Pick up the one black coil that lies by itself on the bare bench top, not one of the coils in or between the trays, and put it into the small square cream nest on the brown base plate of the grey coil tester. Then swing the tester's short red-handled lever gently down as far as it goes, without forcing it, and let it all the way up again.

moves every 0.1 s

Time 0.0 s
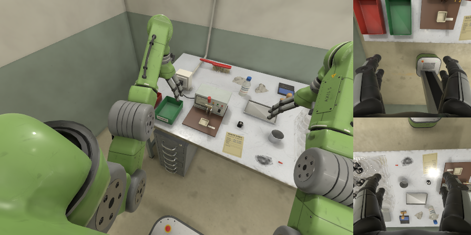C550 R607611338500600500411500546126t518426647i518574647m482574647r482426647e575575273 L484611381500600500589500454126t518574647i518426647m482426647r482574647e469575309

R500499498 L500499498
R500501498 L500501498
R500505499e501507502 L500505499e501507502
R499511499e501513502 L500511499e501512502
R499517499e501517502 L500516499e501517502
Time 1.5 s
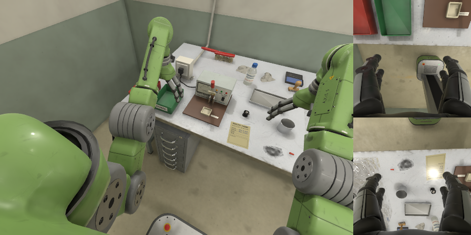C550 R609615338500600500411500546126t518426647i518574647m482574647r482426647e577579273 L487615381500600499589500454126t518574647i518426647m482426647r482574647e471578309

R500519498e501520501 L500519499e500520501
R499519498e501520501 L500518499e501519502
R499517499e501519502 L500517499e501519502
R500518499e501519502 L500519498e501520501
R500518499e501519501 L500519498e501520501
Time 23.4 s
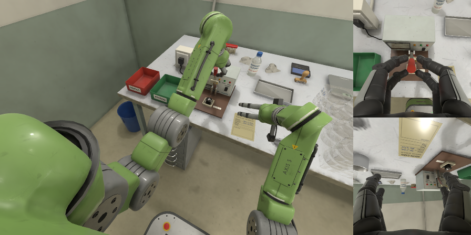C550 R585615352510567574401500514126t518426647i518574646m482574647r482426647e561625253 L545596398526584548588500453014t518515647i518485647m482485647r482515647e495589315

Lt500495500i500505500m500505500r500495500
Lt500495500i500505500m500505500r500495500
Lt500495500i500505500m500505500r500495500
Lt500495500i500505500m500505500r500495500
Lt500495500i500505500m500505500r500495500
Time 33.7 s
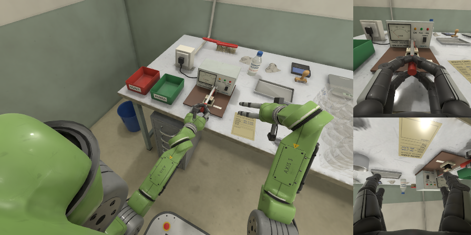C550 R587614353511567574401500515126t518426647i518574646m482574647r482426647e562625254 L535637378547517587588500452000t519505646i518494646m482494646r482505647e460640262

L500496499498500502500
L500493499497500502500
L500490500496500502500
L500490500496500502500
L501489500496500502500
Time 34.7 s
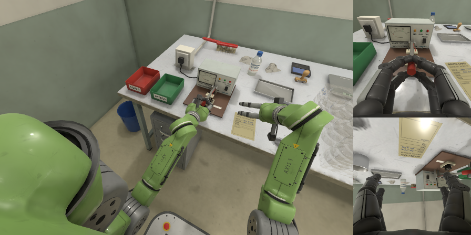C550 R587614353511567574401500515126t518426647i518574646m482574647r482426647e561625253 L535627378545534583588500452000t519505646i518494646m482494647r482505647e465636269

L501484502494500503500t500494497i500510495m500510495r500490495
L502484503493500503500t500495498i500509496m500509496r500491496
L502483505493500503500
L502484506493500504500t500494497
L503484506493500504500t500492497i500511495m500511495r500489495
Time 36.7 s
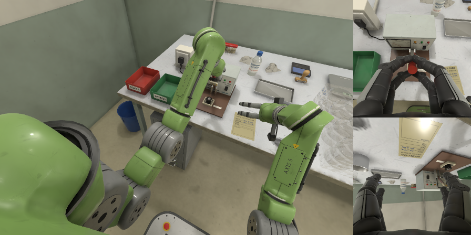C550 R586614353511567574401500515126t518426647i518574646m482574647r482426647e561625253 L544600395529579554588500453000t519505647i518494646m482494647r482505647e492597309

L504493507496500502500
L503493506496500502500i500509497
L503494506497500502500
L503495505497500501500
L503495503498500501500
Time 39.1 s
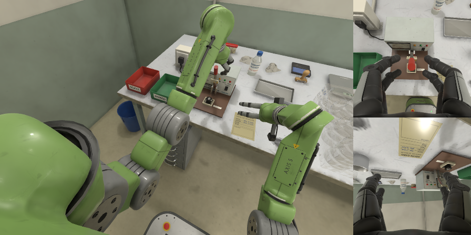C550 R586614352511567574401500515126t518426647i518574646m482574647r482426647e561625253 L546591397526584548588500453051t519534647i518467647m482467647r482533647e495584315

L494480490t500506500i500493500m500493500r500507500
L493485488t500502500i500498500m500498500r500502500
L490489487t500507500i500493500m500493500r500507500
L485492486t500502500i500498500m500498500r500502500
L480494488t500507500i500493500m500493500r500507500
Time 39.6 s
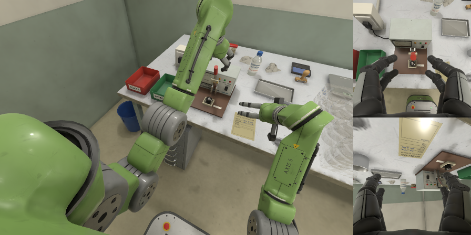C550 R586614352511567574401500515126t518426647i518574646m482574647r482426647e561625253 L541584391526584548588500453065t519541647i518460647m482460647r482540647e493582312

L476495490t500502500i500497500m500497500r500503500e489504497
L473496492t500507500i500492500m500492500r500508500
L472497493t500502500i500497500m500497500r500503500
L471497494t500507500i500493500m500493500r500507500e487505499
Re500497499 L472498495t500503500i500497500m500497500r500503500
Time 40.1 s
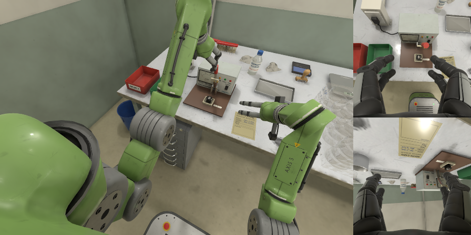C550 R586613352511567574401500515126t518426647i518574646m482574647r482426647e562624254 L526580387526584548588500453078t519547647i518453647m482453647r482547647e485583309

L475499497t500508500i500492500m500492500r500508500e489506502
Re500497499 L480499497t500511500i500488500m500488500r500512500
L489502498t500517500i500484500m500484500r500516500
Lt500517499i500482499m500482499r500518499
Lt500513499i500485499m500485499r500515499
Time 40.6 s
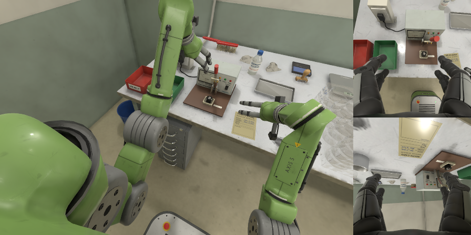C550 R587612353511567574401500515126t518426647i518574646m482574647r482426647e562623253 L518580387526584548588500453115t519566647i518435647m482435647r482565647e482585309

L500499499
Lt499504500r500504500
hold
hold
hold
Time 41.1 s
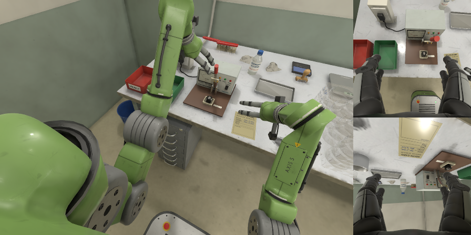C550 R587612353511567574401500515126t518426647i518574646m482574647r482426647e561623253 L518580387526584548588500453126t518575647i518426646m482425646r482575646e481585309

L500499499
hold
hold
hold
hold
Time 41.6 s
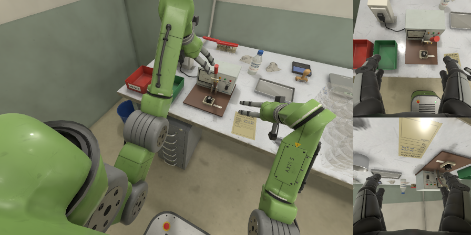C550 R587612353511567574401500515126t518426647i518574646m482574647r482426647e561623253 L518580387526584548588500453126t518575647i518426646m482426646r482574646e482585309

hold
hold
hold
hold
hold
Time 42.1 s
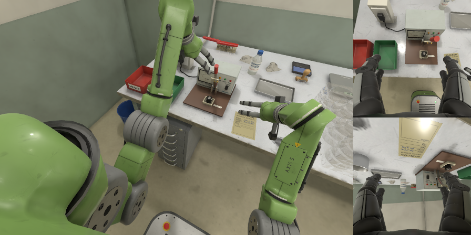C550 R587612353511567574401500515126t518426647i518574646m482574647r482426647e561623253 L518580387526584548588500453126t518575647i518426646m482426646r482574646e482585309

done
